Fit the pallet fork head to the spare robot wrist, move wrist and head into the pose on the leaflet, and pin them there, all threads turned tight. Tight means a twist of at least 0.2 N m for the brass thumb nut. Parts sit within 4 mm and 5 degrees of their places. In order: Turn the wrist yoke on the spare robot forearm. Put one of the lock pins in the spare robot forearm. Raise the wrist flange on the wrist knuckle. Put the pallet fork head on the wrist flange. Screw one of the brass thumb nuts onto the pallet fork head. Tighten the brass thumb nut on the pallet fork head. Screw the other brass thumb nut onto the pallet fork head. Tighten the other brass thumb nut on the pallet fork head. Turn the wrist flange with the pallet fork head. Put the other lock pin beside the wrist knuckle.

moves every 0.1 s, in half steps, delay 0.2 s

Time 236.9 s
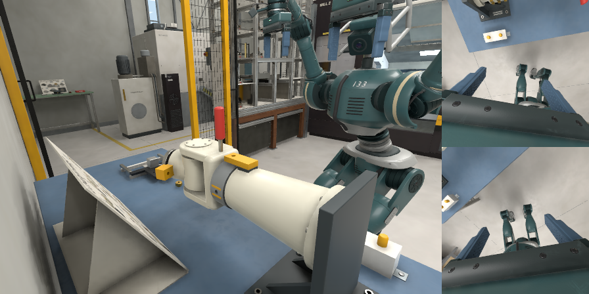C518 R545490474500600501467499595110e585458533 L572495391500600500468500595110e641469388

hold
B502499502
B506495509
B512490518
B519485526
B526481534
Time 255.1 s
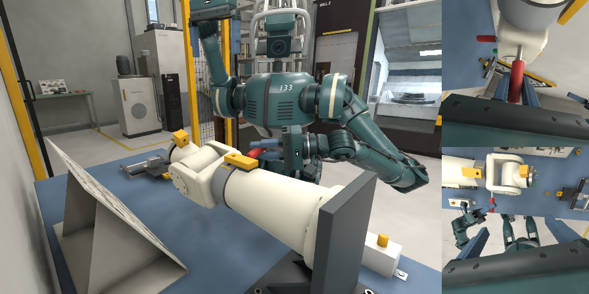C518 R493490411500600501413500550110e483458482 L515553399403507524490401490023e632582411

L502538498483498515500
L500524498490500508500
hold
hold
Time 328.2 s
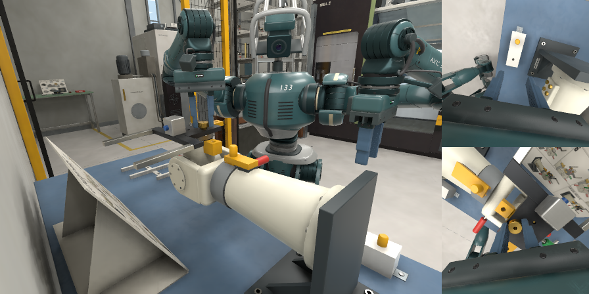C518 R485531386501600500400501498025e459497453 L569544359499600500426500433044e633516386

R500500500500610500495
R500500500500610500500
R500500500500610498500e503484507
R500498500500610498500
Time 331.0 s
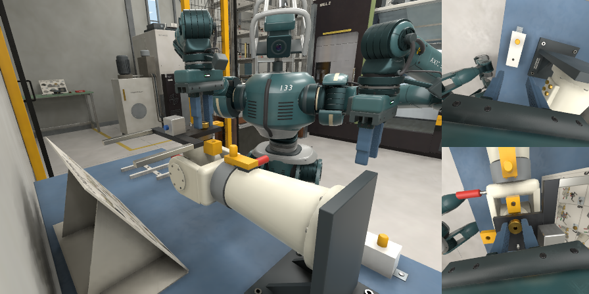C518 R484531386501600500422500438025e472477461 L569544359499600500426500433044e633516386

R500500500500462500500
R500504500500422500500
R500502500500402502500
R500500500500392502500e489512496
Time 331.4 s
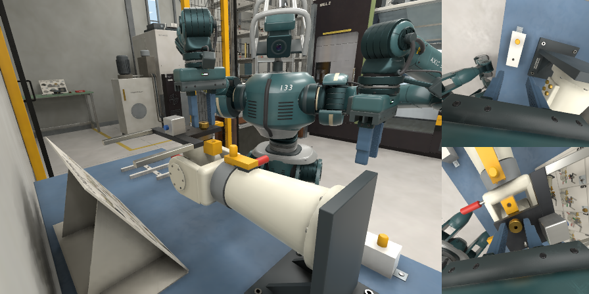C518 R485530386501600500418500442033e471477461 L569544359499600500426500433044e633516386

R500500500500390502500
R500500500500390500500
R498502500500390500500
R498500500498390502500
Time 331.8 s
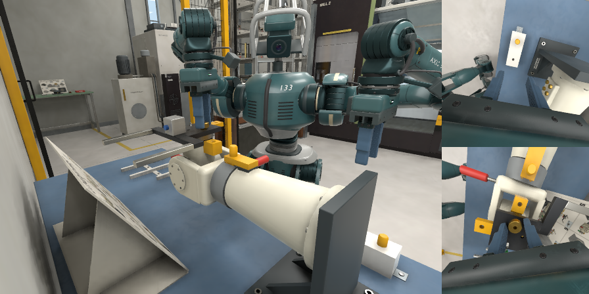C518 R485530386500600500490500401033e468481459 L569544359499600500426500433044e633516386

R500500500498392502500
R500500500500392500500
R500502500500390500500
R500500500498390500500e492510498
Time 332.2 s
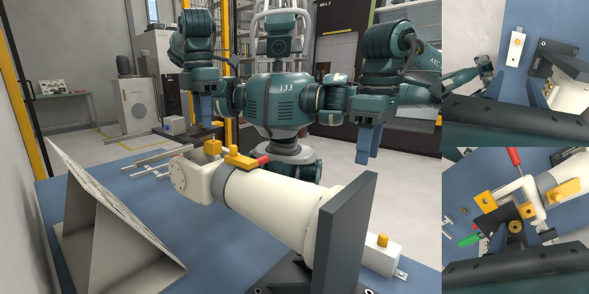C518 R485530386500600500564500423033e464485458 L569544359499600500426500433044e633516386

R500500502498390502500
R500500500498390502500
R500500500500390502500
R500500500500390500500
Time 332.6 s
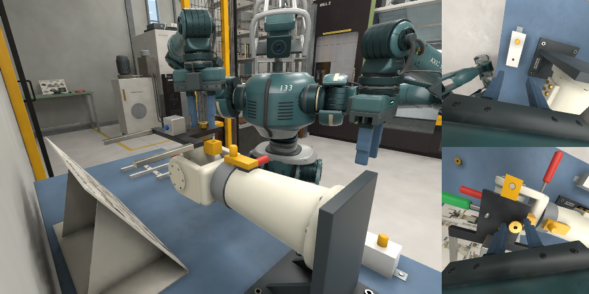C518 R484531386500600500600500493033e462487457 L569544359499600500426500433044e633516386

R500500500500390500500
R500502500500392500500
R500500500498392500500
R500500500498390500500e494506499
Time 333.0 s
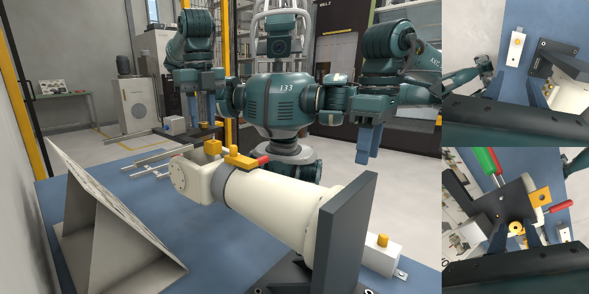C518 R484531386500600500574499567033e461491456 L569544359499600500426500433044e633516386

R500500500498390502500
R500500500500390502500
R500502500500390500500
R500502500500390500500
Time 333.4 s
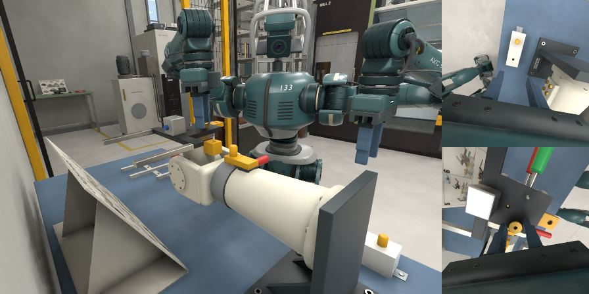C518 R484530386501600500514500599033e460492456 L569544359499600500426500433044e633516386

R500500500498390500500
R500500500498390500500
R500500500498390502500
R500500500500390502500
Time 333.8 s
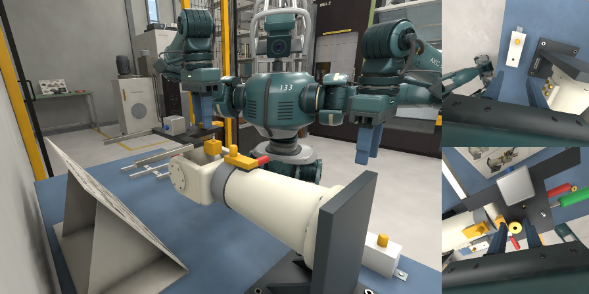C518 R485531386501600500431501572033e459496454 L569544359499600500426500433044e633516386

R500500500500394502500e500504498
R500500500500410500500
R500500500500432500500
R500500500500462500500
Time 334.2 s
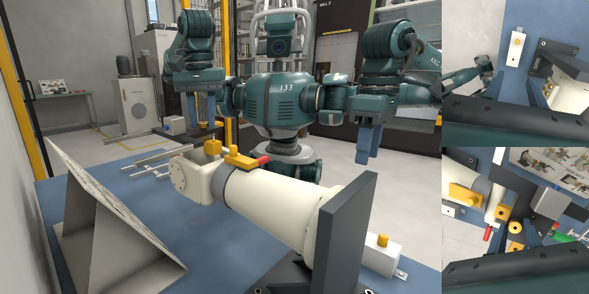C518 R485531386500600500401500511033e459497453 L569544359499600500426500433044e633516386

hold
hold
hold
R500500500500526500488
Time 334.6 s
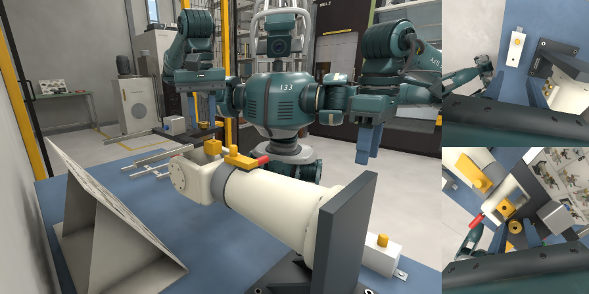C518 R485531386501600500402501479033e459498453 L569544359499600500426500433044e633516386

R500500500500552500500
R500500500500580500500
R500500500500598500500
R500500500500608500500
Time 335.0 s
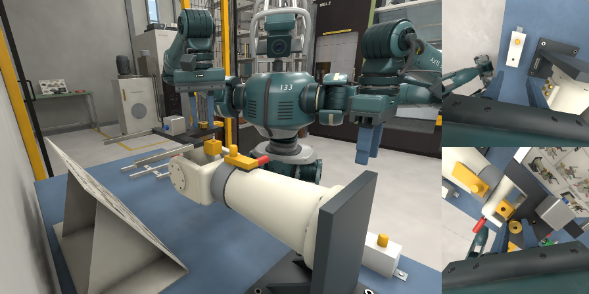C518 R485531386500600500400500504025e459497454 L569544359499600500426500433044e633516386

R500500500500610498495e503486505
R500500500500610498500
R500500500500610498500
R500500500500610498500
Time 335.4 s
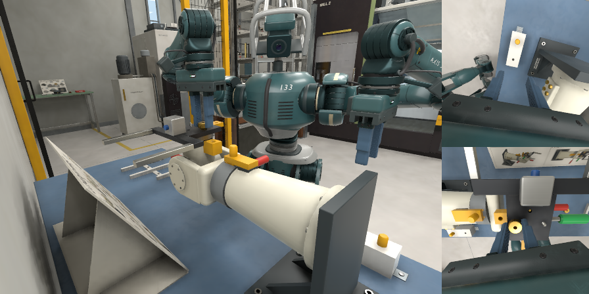C518 R485531386500600500432500573025e460495455 L569544359499600500426500433044e633516386

R500500500500610498500
R498500500502610500500
R498498500502610500500e507484508
R500498500500610500500
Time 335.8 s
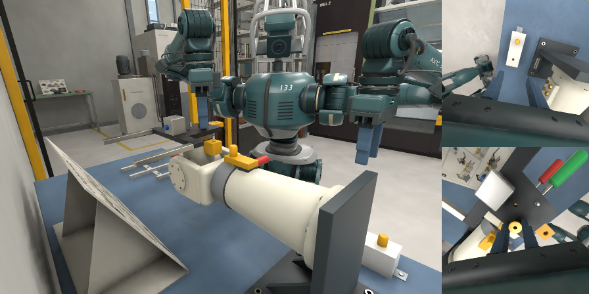C518 R485531386501600500496500600025e460493455 L569544359499600500426500433044e633516386

R500498500500610500500
R500498500500610500500
R500498500500610500500
R500498500500610498500e509482506
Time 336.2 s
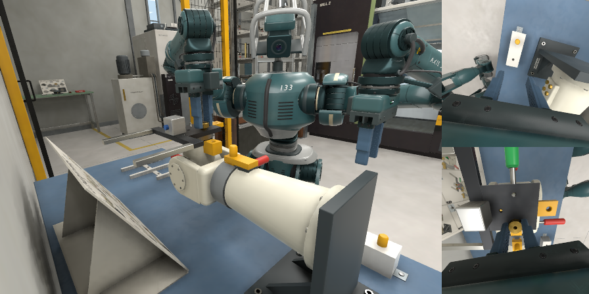C518 R485531386500600500576500566025e461490456 L569544358499600500426500433044e633516386

R500498500500610498500
R500498500500610500500
R500498500502610500500
R500498500502610498500
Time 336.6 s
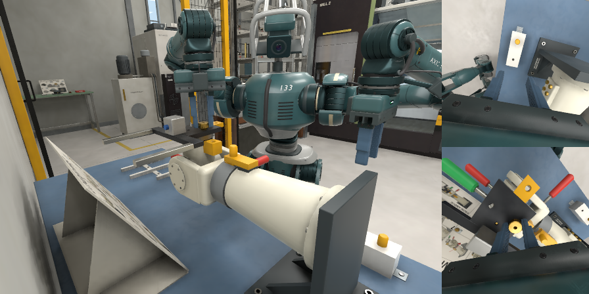C518 R485531386501600500600499501025e463487457 L569544359499600500426500433044e633516386

R500498500500610498500
R500498500500610500500
R500498500500610500500e515478507
R500498500500610500500
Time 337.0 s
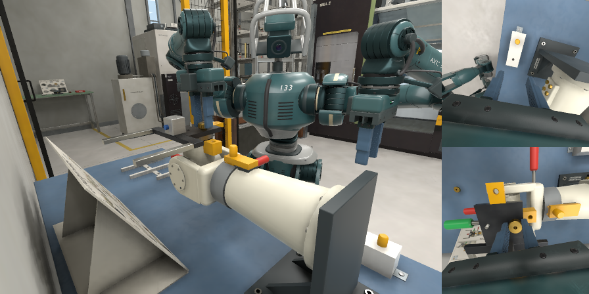C518 R484531386501600500563500422025e465484458 L569544358499600500426500433044e633516386

R500498500500610500500
R500498500500610498500
R500498498500610498500
R500496498500610500500
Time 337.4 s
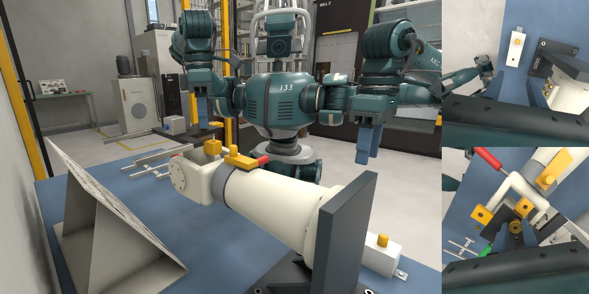C518 R484531386500600500488500401025e468480460 L569544359499600500426500433044e633516386

R500496498500606500500
R500496498500590500500e520484504
R500496498500564500510
R500496498500512500508
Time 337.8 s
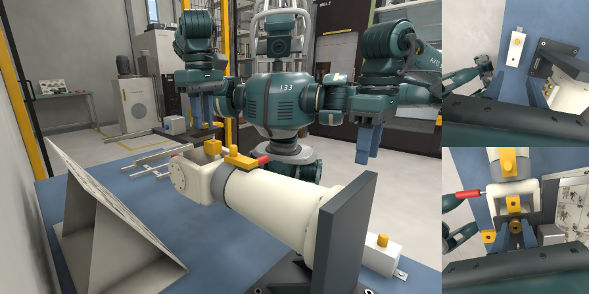C518 R484531386500600500422500438025e471477460 L569544359499600500426500433044e633516386

R500500500500462500500
R498502502500424500500
R500502502500400500500
R500502500500390500500
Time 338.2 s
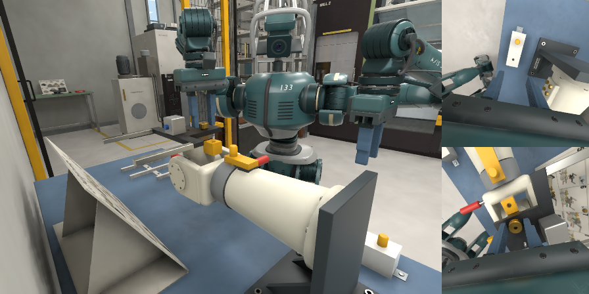C518 R485530386500600500423500437033e471478460 L569544358499600500426500433044e633516386

R500500500498390500500
R500500500498390500500
R500500500498390502500e491510496
R500500500500390502500
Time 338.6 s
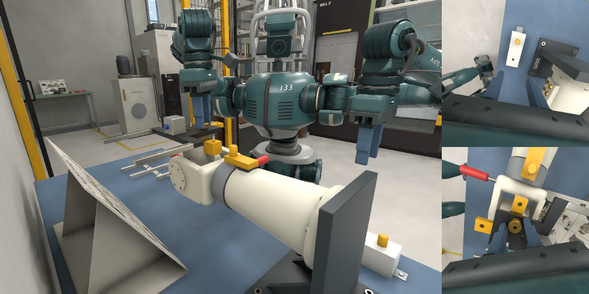C518 R484531386501600500490500400033e466481459 L569544359499600500426500433044e633516386

R500498500500390502500
R500500500498388500500
R500502500498388500500
R500500500500390502500
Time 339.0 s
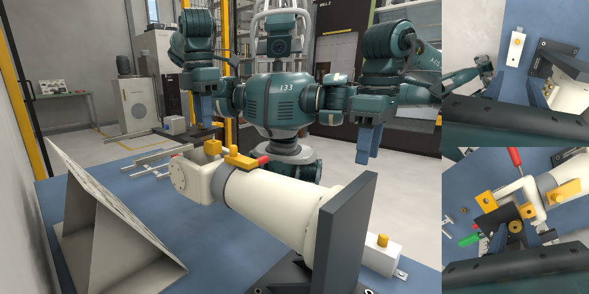C518 R485530386500600500557500418033e465483458 L569544359499600500426500433044e633516386

R500500500500390502500
R500500500498390500500
R498500502498390500500e492510498
R500500500500388500500
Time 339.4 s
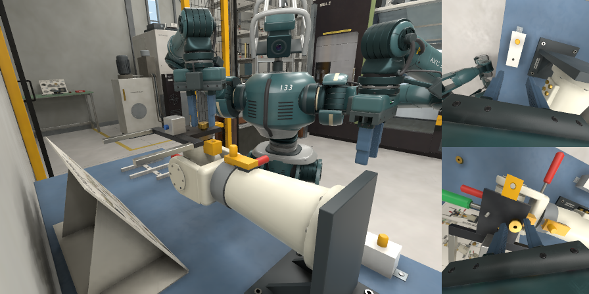C518 R485530386500600500599500485033e463487457 L569544359499600500426500433044e633516386

R502500500500392502500
R502502500500410500500
R498500500498436500467
R498500500500480500500
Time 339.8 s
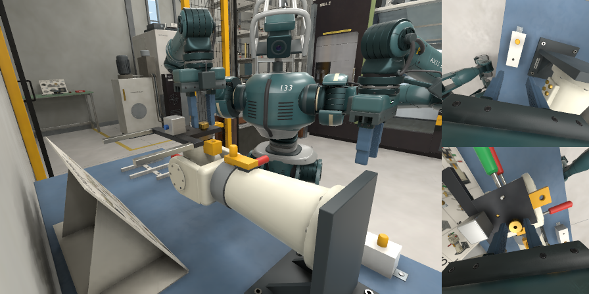C518 R485530386500600500574500567033e461490456 L569544358499600500426500433044e633516386

R500500500500524500500
R500500500500558500500
R500500498500576500500
R500500498502582500500e509484506
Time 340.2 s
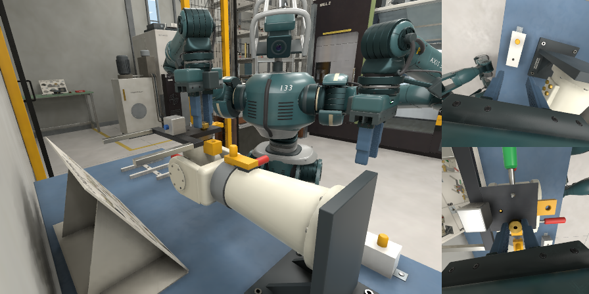C518 R484530386501600500571500571025e461490456 L569544359499600500426500433044e633516386

R500500498500582500500
R500500498500582500500
R500500498500582500500
R500500498500584498500
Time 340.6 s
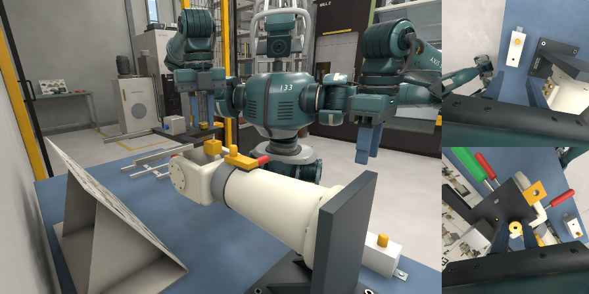C518 R484530386500600500596500527025e462488457 L569544359499600500426500433044e633516386

R500500498500584498500
R500498498500582500500
R500498498500582500500
R500498498500582500500
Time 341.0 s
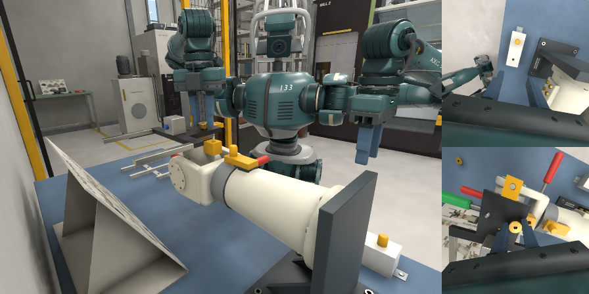C518 R485531386500600500592500460025e464486458 L569544359499600500426500433044e633516386

R498498498500584500500
R498498498500584500500e511484506
R498498498498582500500
R498498498498582500500
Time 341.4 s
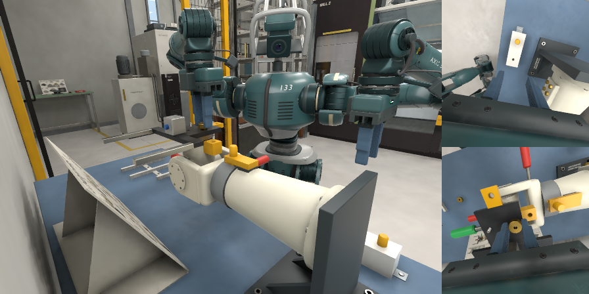C518 R485531386500600501553500415025e465483458 L569544359499600500426500433044e633516386

R500498500500580500500
R500498500500562500500
R500498500500542500500
R500498500500530498500
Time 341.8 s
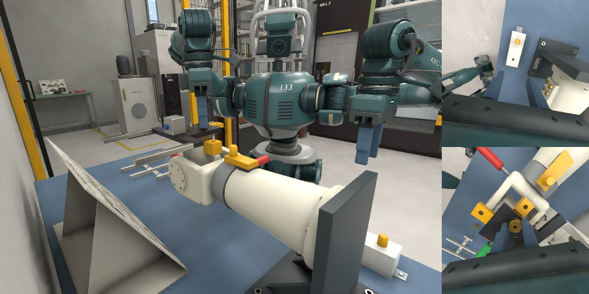C518 R484531386500600500498500400025e467481459 L569544359499600500426500433044e633516386

R500498500500528498500
R500498498500530500500
R500500500500492500500
hold
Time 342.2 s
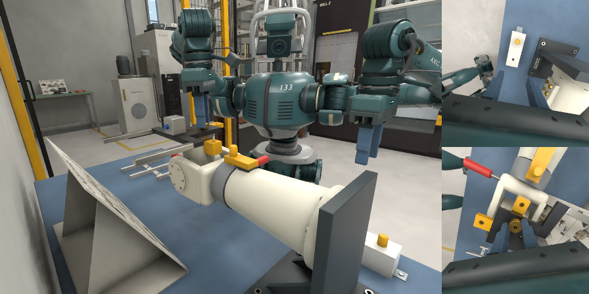C518 R484531386501600500479501402025e467480459 L569544358499600500426500433044e633516386

hold
hold
hold
R500500500500498500516
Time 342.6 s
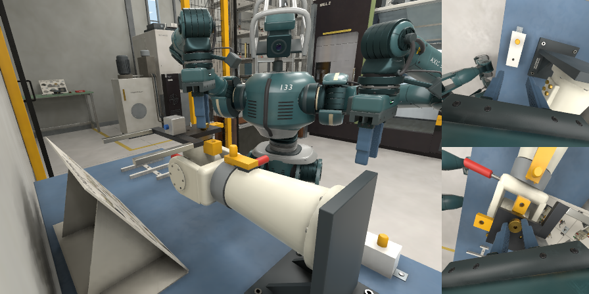C518 R485531386501600500482501402024e467481459 L569544359499600500426500433044e633516386

hold
hold
hold
R500494500
R500482500
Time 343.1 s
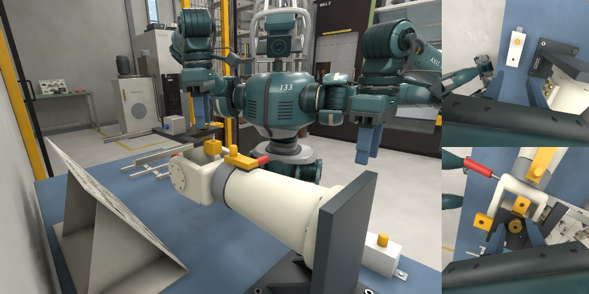C518 R484530386501600500482501402040e467481459 L569544359499600500426500433044e633516386

R501462504500498500508
R502440511500494500500
R501438525500486502500
R501468543500474502500
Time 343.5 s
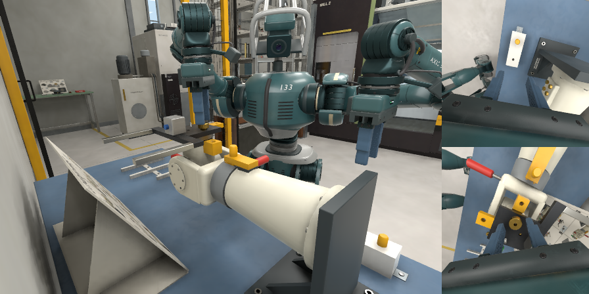C518 R484527387501600501483501401046e468480459 L569544358499600500426500433044e633516386

R503498556500466500500
R501512562500462500500
R501516562500462500500
R501516562502462500500
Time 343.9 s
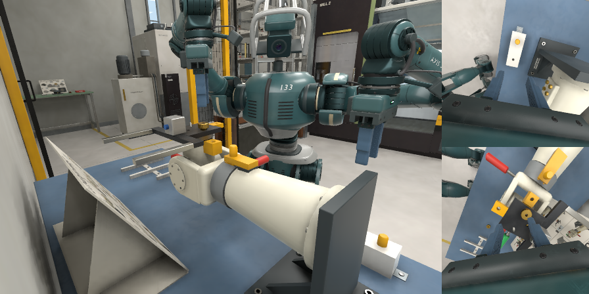C518 R485519396500600500503500400048e462475469 L569544359499600500426500433044e633516386

R502516560502462500500
R503516562500462500500
R503516562500464500500e466500546
R501516562500464500500e470502545
